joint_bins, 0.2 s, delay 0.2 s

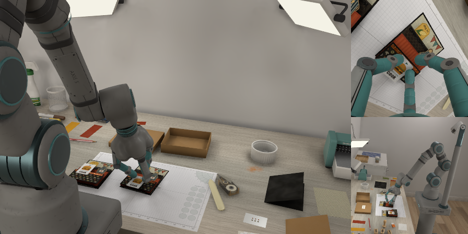R joints -7 -26 50 126 -24 14 102, 407 -47 792, 29 -7 -95, 27 -95 15, 27, tips 0 -24 179, 19 12 178, -20 12 179. Camera -411 -406 1408, 86 26 -43, 30 -95 1

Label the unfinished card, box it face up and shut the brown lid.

129 129 130 128 127 126 127 33 128 128 128 128 128 128 128 128 128
